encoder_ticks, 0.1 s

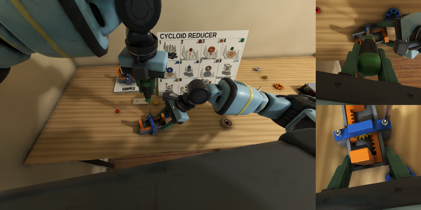R joints 88 46 -75 119 87 -60 148, 404 -63 22, -8 61 -79, 99 13 0, 56. L joints 131 11 -84 97 103 -97 -114, 438 -16 211, -1 0 -100, -36 -93 0, 29. Torso joints 374. Base. Camera 197 -12 465, 56 -9 -82, -16 -99 0
3048,2567,1197,3405,3033,1362,3729,56,3539,2173,1094,3149,3218,944,756,29,374,0,0,2048

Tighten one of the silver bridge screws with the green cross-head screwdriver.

3046,2566,1195,3402,3033,1363,3727,46,3554,2176,1072,3150,3233,963,1060,0,377,0,0,2048
